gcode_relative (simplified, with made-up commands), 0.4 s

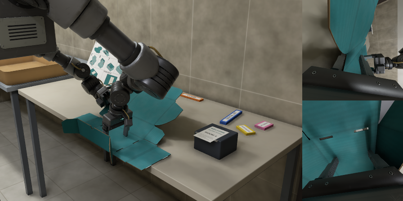R 401 -52 798, 5 25 -97, -100 -1 -5, 90. L 534 97 836, 10 -91 -40, -47 -40 79, 41. Base. Camera -260 -966 1353, 64 69 -34, 73 -68 0

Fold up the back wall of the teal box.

T1 G91 G1 X0.8 Y0.2 Z-0.9 A-0.3 B2.0 C0.0 S90.2
T2 G91 G1 X-12.4 Y3.5 Z5.1 A-2.9 B-12.7 C-9.6 S39.6
